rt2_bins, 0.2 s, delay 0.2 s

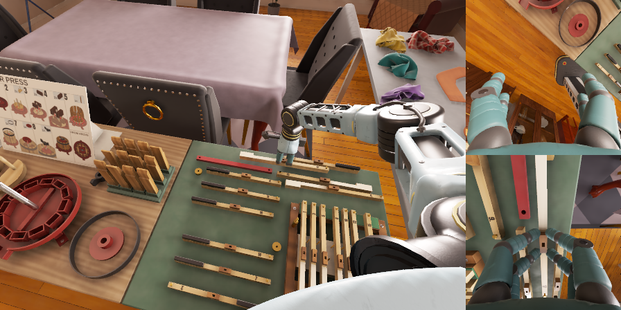R 505 -409 49, 0 0 -100, 80 -60 0, 7, tips 18 -12 130, 19 11 131, -19 12 130, -19 -11 131. L 339 407 371, 0 0 -100, 0 -100 0, 112, tips 19 66 131, 19 -66 131, -19 -66 131, -19 66 131. Base. Camera 122 -31 729, 56 -25 -79, -41 -91 0

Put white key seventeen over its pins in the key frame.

0 93 124 147 128 129 158 255 128 128 128 128 128 128 128 128 128 128 128 128 128 128 128 128 128 128 0 128 128 128 128 128 128 128 128 128 128 128 128 128 128 128
